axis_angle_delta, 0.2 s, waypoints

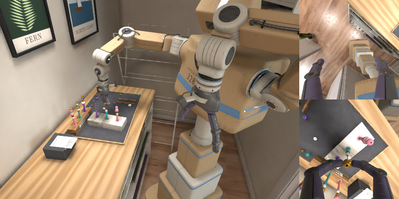R 426 -407 157, 0 0 -100, -4 100 0, 16, tips 0 -21 130, 0 12 131. L 334 237 441, 0 0 -100, 0 -100 0, 126, tips 0 75 146, 0 -74 147. Base. Camera 662 516 806, -42 -72 -54, -87 49 4

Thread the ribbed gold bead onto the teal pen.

right position: 0.0 0.0 0.0; gripper: 0.1; thumb: 0.0 0.2 -0.1; index: 0.0 -0.2 -0.1
left position: 0.0 0.0 0.0; rotation: -0.15 -0.99 -0.01 0.1
base: 0.0 0.0 0.0
